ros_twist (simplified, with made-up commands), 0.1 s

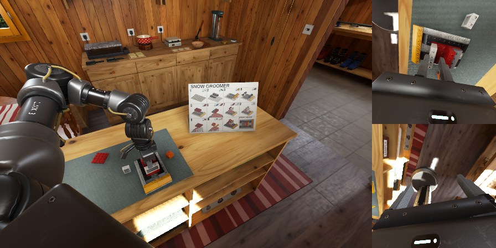R 460 -306 381, 0 0 -100, 0 -100 0, 110. L 388 364 114, 0 0 -100, 54 84 0, 24. Base. Head 28 42. Camera 124 38 689, 66 35 -67, 47 -88 0

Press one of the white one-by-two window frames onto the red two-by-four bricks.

right_twist: {linear: {x: 0.000, y: 0.000, z: 0.000}, angular: {x: 0.00, y: 0.00, z: 0.00}}
right_gripper: {position: 0.110}
left_twist: {linear: {x: -0.057, y: 0.156, z: -0.001}, angular: {x: 0.02, y: 0.01, z: -0.13}}
left_gripper: {position: 0.024}
cmd_vel: {linear: {x: 0.000, y: 0.000}, angular: {z: 0.00}}
head: {pan: 0.00, tilt: 0.00}
